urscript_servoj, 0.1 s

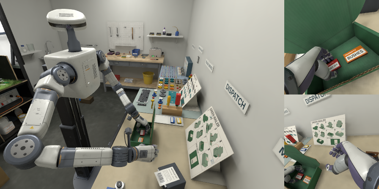R joints 25 63 -47 94 115 -25 4, 542 -246 213, -1 79 -62, 100 1 0, 36, tips 15 21 124, 21 73 125, 4 72 125, -13 73 122, -27 75 109. L joints 16 23 -58 97 -4 -62 66, 459 50 24, 0 -11 -99, -100 0 0, 43, tips 15 -18 125, 21 -75 126, 4 -75 125, -13 -77 121, -28 -78 110. Torso joints 883. Base. Camera 592 -765 812, -15 87 -47, 98 17 1
servoj([0.4391, 1.0969, -0.8247, 1.6472, 2.0129, -0.4279, 0.0684]) # right
rq_move(159) # right
set_thumb([0.015, 0.021, 0.124]) # right
set_index([0.021, 0.073, 0.125]) # right
set_middle([0.004, 0.072, 0.125]) # right
set_ring([-0.013, 0.073, 0.122]) # right
set_little([-0.027, 0.075, 0.109]) # right
servoj([0.2755, 0.4054, -1.0131, 1.6854, -0.0775, -1.0777, 1.1605]) # left
rq_move(142) # left
set_thumb([0.015, -0.018, 0.125]) # left
set_index([0.021, -0.075, 0.126]) # left
set_middle([0.004, -0.075, 0.125]) # left
set_ring([-0.013, -0.077, 0.121]) # left
set_little([-0.028, -0.078, 0.110]) # left
set_torso([0.883])
set_base([0.000, 0.000, 0.0000])

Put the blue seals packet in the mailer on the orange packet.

servoj([0.4382, 1.0969, -0.8241, 1.6473, 2.0136, -0.4276, 0.0673]) # right
rq_move(158) # right
set_middle([0.004, 0.073, 0.125]) # right
set_ring([-0.013, 0.072, 0.121]) # right
servoj([0.2899, 0.4236, -0.9945, 1.7864, -0.0405, -1.1690, 1.1315]) # left
rq_move(140) # left
set_thumb([0.015, -0.017, 0.125]) # left
set_ring([-0.012, -0.077, 0.121]) # left
set_base([0.000, 0.000, -0.0002])
